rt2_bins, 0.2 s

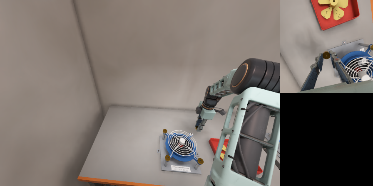R 538 -194 940, 0 -1 -100, -100 4 0, 27. Base. Camera 7 144 1575, 81 9 -59, 11 -99 0

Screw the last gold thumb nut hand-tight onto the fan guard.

0 119 141 148 129 127 220 219 128 128 128
